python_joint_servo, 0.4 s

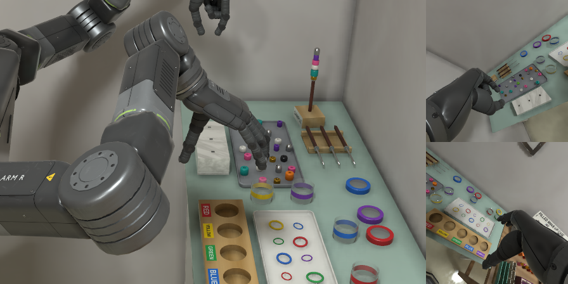R joints 123 37 -81 116 -100 95 -102, 470 -99 1024, 0 0 -100, 100 0 0, 96, tips 15 -12 123, 21 106 124, 4 106 125, -13 107 122, -28 104 102. L joints 87 61 -28 102 71 -109 26, 494 383 1058, 0 0 -100, -100 0 0, 10, tips 15 -29 124, 15 -65 126, 6 -44 74, -10 -40 66, -21 -39 59. Torso joints 172. Base. Camera 341 -1059 1584, 10 87 -48, 99 -9 4
right.servo_j([2.149, 0.648, -1.413, 2.028, -1.745, 1.663, -1.785])
right.gripper.move(0.096)
right.move_thumb(0.015, -0.012, 0.123)
right.move_index(0.021, 0.106, 0.124)
right.move_middle(0.004, 0.106, 0.125)
right.move_ring(-0.013, 0.107, 0.122)
right.move_little(-0.028, 0.104, 0.102)
left.servo_j([1.520, 1.067, -0.493, 1.787, 1.239, -1.896, 0.450])
left.gripper.move(0.010)
left.move_thumb(0.015, -0.029, 0.124)
left.move_index(0.015, -0.065, 0.126)
left.move_middle(0.006, -0.044, 0.074)
left.move_ring(-0.010, -0.040, 0.066)
left.move_little(-0.021, -0.039, 0.059)
torso.move(0.172)
base.move(0.000, 0.000, 0.000)

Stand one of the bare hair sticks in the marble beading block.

right.servo_j([2.151, 0.649, -1.412, 2.033, -1.743, 1.665, -1.781])
left.servo_j([1.520, 1.070, -0.490, 1.792, 1.242, -1.897, 0.452])
left.move_index(0.015, -0.065, 0.125)
left.move_ring(-0.011, -0.040, 0.066)
left.move_little(-0.021, -0.038, 0.059)
base.move(0.085, 0.011, -0.015)
